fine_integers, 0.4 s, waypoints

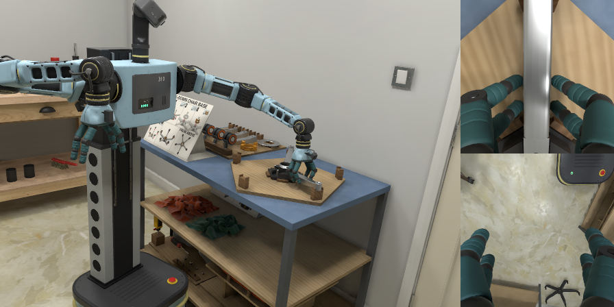R 324 -401 1044, 0 0 -100, 0 100 0, 112, tips 19 -66 131, 19 66 131, -19 66 131, -19 -66 131. L 595 389 814, 13 -7 -99, -54 -84 -1, 32, tips 19 24 130, 19 -25 131, -19 -26 131, -19 24 131. Base. Camera 1182 -1048 1398, -53 79 -31, 82 57 7
32371,-40077,104418,5,-31390,-3,11170,1857,-6586,13115,1857,6569,13121,-1857,6570,13121,-1857,-6572,13120,59527,38855,81383,29743,-8727,2305,3233,1863,2393,13030,1857,-2460,13097,-1857,-2568,13065,-1857,2447,13067,0,0,0

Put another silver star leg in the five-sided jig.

32350,-40086,104432,4,-31398,12,11170,1857,-6583,13117,1857,6567,13123,-1857,6567,13123,-1857,-6567,13123,59476,38837,82001,29742,-8728,2317,4512,1863,3092,13132,1857,-3094,13098,-1857,-3089,13065,-1857,3082,13068,9,-1,-1
